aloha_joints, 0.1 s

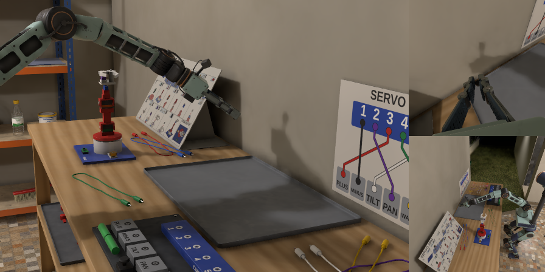R joints -19 50 -9 66 -56 28 -101, 852 73 186, 76 -29 -57, -35 -94 1, 13. Torso joints 287. Base. Camera 91 -1402 540, 39 88 -25, 91 -40 1
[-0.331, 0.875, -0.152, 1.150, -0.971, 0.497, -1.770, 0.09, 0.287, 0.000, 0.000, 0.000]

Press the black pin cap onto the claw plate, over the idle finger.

[-0.426, 0.767, -0.168, 1.248, -0.973, 0.593, -1.717, 0.00, 0.287, 0.000, 0.000, 0.000]
